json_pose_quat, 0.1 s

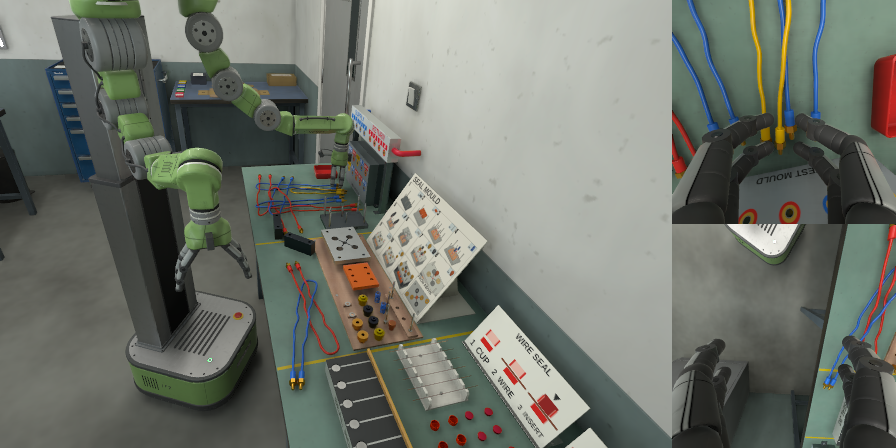R 406 -420 187, 0 0 -100, 82 57 0, 126, tips 18 -74 147, 18 74 147, -18 74 147, -18 -74 147. L 491 446 44, -5 -1 -100, -24 97 0, 23, tips 19 19 146, 18 -19 146, -18 -19 147, -18 19 147. Base. Camera 801 -1021 756, -17 83 -52, 97 24 6
{"right": {"position": [0.406, -0.420, 0.187], "rotation": [0.000, 0.463, 0.886, -0.001], "gripper": 0.126, "thumb": [0.018, -0.074, 0.147], "index": [0.018, 0.074, 0.147], "middle": [-0.018, 0.074, 0.147], "ring": [-0.018, -0.074, 0.147]}, "left": {"position": [0.491, 0.446, 0.044], "rotation": [0.025, 0.119, -0.993, 0.003], "gripper": 0.023, "thumb": [0.019, 0.019, 0.146], "index": [0.018, -0.019, 0.146], "middle": [-0.018, -0.019, 0.147], "ring": [-0.018, 0.019, 0.147]}, "base": [0.000, 0.000, 0.000]}

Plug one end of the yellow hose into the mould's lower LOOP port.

{"right": {"position": [0.406, -0.419, 0.187]}, "left": {"position": [0.492, 0.440, 0.032], "rotation": [0.038, 0.135, -0.990, 0.006], "gripper": 0.014, "thumb": [0.019, 0.014, 0.146], "index": [0.018, -0.015, 0.146], "middle": [-0.018, -0.014, 0.147], "ring": [-0.018, 0.014, 0.147]}}
